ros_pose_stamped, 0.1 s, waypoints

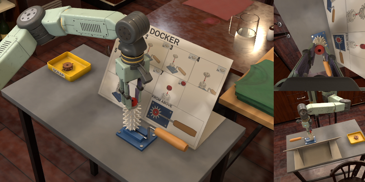R 572 -343 970, 0 0 -100, 90 -45 0, 28. Camera -169 -798 1723, 66 39 -64, 52 -85 1
pose: {position: {x: 0.5716, y: -0.3431, z: 0.9703}, orientation: {x: 0.850, y: 0.526, z: 0.001, w: 0.001}}
gripper: {position: 0.0276}

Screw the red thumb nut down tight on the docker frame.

pose: {position: {x: 0.5723, y: -0.3416, z: 0.9696}, orientation: {x: 0.919, y: 0.395, z: 0.000, w: 0.001}}
gripper: {position: 0.0256}
